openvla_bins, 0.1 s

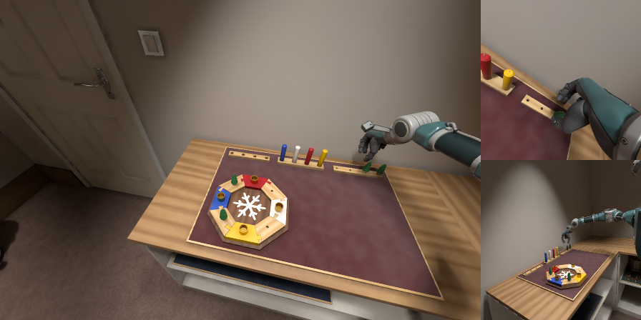R 471 -22 707, 0 72 70, 21 -68 70, 33, tips 15 23 124, 23 71 125, 6 71 125, -10 40 66, -21 39 59. Base. Camera 612, 0 -72 -70

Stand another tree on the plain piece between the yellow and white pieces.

137 132 133 128 128 128 89 128 128 128 128 128 128 128 128 128 128 128 128 128 128 128 128 128 128
